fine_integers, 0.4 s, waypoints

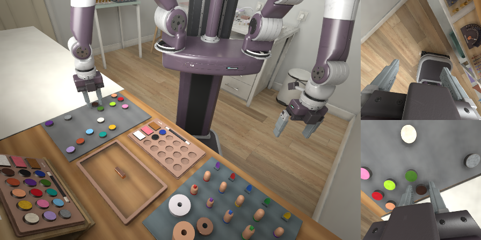R 236 -486 768, -1 1 -100, 46 -89 -1, 35. L 430 236 825, 0 0 -100, 0 -100 0, 94. Base. Camera 901 -189 1265, -76 7 -65, 2 100 8
23590,-48640,76753,-30440,-7372,74,3537,42992,23633,82509,-31407,2,35,9400,0,0,0

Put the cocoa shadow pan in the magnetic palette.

23537,-48515,76550,-30460,-7377,65,3537,42965,23650,82511,-31418,1,16,9400,1,1,0
